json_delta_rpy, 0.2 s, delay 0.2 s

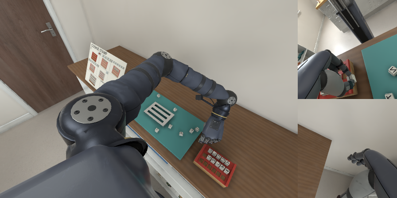R 486 -199 471, 0 0 -100, 100 0 0, 96, tips 15 -12 123, 21 106 124, 4 106 125, -13 107 122, -28 104 102. L 445 160 84, -3 -2 -100, 87 48 -4, 2, tips 15 -35 124, 16 -59 126, 7 -44 63, -10 -42 57, -22 -42 52. Base. Head 59 47. Camera 92 68 652, 35 58 -73, 85 -52 0

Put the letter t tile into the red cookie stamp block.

{"left": {"position": {"x": -4.5, "y": -14.2, "z": -5.6}, "rotation": {"roll": 0.2, "pitch": 0.0, "yaw": -3.3}, "grip": 0.00, "thumb": {"thumb_x": 0.8, "thumb_y": -1.8, "thumb_z": -0.7}, "middle": {"middle_x": 0.0, "middle_y": -1.0, "middle_z": -1.6}, "little": {"little_x": -0.4, "little_y": 0.0, "little_z": -1.0}}}
